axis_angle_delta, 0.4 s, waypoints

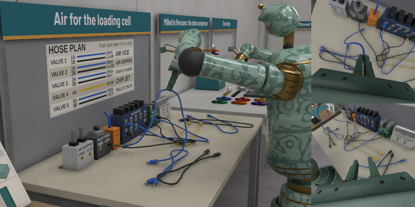R 433 -442 267, 44 62 -64, 81 -58 0, 28. L 527 134 291, 38 4 -92, 10 -100 -1, 5. Base. Camera -22 1547 532, 39 -90 -20, -92 -40 0

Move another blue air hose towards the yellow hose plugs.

right position: 0.0 0.0 0.0
left position: -5.5 -10.9 -10.6; rotation: -0.14 0.99 -0.05 3.4; gripper: 0.0
base: 0.0 0.0 0.0
